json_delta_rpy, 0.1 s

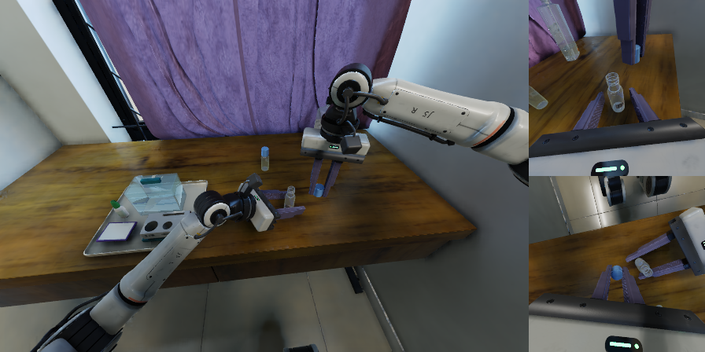R 464 -189 95, 0 0 -100, 34 94 0, 24. L 487 -131 22, 37 -80 -47, -91 -42 0, 59. Base. Head -6 42. Camera 153 -9 441, 74 -8 -67, -10 -99 0

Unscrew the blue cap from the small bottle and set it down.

{"right": {"position": {"x": -2.9, "y": -10.1, "z": -7.7}, "rotation": {"roll": 0.0, "pitch": -0.1, "yaw": -8.0}, "grip": 0.00}, "left": {"position": {"x": -0.1, "y": -0.1, "z": 0.3}, "grip": 0.50}}
